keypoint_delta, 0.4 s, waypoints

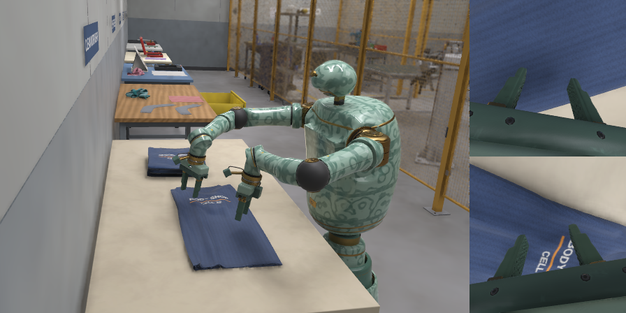R -141 658 1625, -17 98 5, -73 -16 67, 59. L 58 659 1439, -18 98 0, 34 6 94, 59. Base. Camera 741, 2 30 95, 100 -5 0

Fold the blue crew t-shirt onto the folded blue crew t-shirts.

R540519435440485453495500494 L519517600450494493518500484 B500500500
